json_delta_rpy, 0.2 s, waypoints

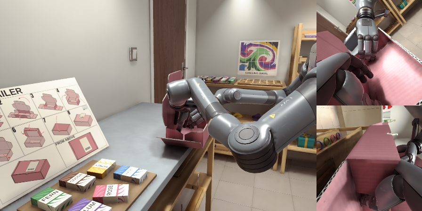R 570 -91 881, 74 20 -65, -12 98 16, 0, tips 17 36 124, 24 51 125, 6 52 123, -13 55 120. L 563 52 911, 19 -11 -98, -15 98 -14, 48, tips 17 -14 124, 26 -79 125, 6 -79 125, -15 -79 121. Base. Camera 209 938 1240, 45 -86 -24, -89 -46 -1

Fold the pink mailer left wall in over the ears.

{"right": {"position": {"x": 1.0, "y": -0.8, "z": -9.1}, "rotation": {"roll": -0.2, "pitch": 0.0, "yaw": 0.0}, "thumb": {"thumb_x": 2.0, "thumb_y": 8.3, "thumb_z": -2.4}, "index": {"index_x": 0.0, "index_y": -5.2, "index_z": -1.9}, "middle": {"middle_x": 0.0, "middle_y": -2.7, "middle_z": -1.4}, "ring": {"ring_x": 0.3, "ring_y": -0.8, "ring_z": 0.0}}, "left": {"position": {"x": 6.3, "y": 0.9, "z": -0.9}, "rotation": {"roll": 0.0, "pitch": 0.0, "yaw": 0.1}, "thumb": {"thumb_x": 0.1, "thumb_y": -0.7, "thumb_z": -0.3}, "index": {"index_x": 0.1, "index_y": 0.4, "index_z": 0.0}, "middle": {"middle_x": 0.0, "middle_y": -0.1, "middle_z": 0.0}, "ring": {"ring_x": 0.0, "ring_y": 0.7, "ring_z": 0.1}}}
